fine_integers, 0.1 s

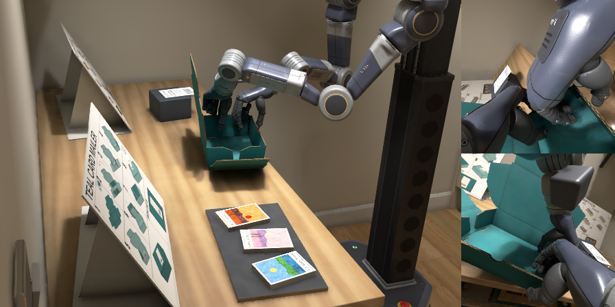R 461 -32 887, 25 16 -95, 96 -19 22, 33, tips 12 8 123, 21 57 126, 3 55 127, -10 41 62, -21 39 58. L 530 -69 884, 14 6 -99, 7 100 7, 34, tips 15 -22 124, 23 -75 126, 6 -67 126, -10 -40 66, -22 -39 59. Base. Camera 970 1481 1544, -27 -86 -43, -96 28 3
46069,-3231,88709,23494,19702,4696,3312,1210,784,12343,2113,5681,12560,341,5512,12671,-967,4084,6182,-2087,3936,5782,52992,-6868,88403,1111,29971,972,3426,1504,-2219,12444,2328,-7545,12583,617,-6746,12552,-969,-3989,6586,-2154,-3938,5900,0,0,0

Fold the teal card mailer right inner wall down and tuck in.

45898,-3196,87649,23723,19727,4654,3181,1218,783,12416,2114,5678,12560,284,5195,12618,-974,4042,6496,-2047,3940,5794,53054,-6978,88349,1087,29978,966,2568,1504,-2620,12444,2328,-6936,12583,617,-6195,12552,-973,-3988,6595,-2173,-3936,5845,-3,-11,-1
